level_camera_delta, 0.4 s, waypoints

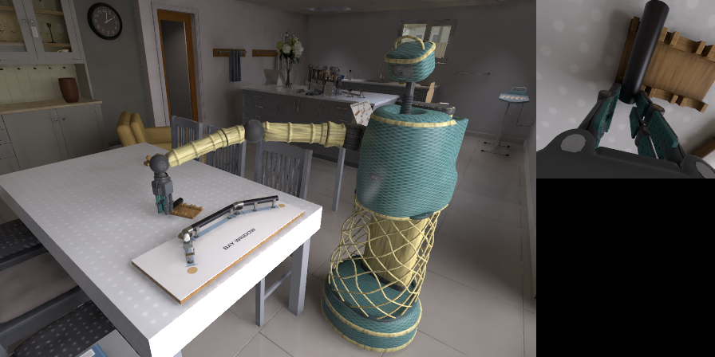R -477 708 1216, 0 100 -1, 94 0 -33, 26. Base. Camera 1483, 1 40 91, 100 -2 0

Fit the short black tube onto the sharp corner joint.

R504441492500500500474 B500500500
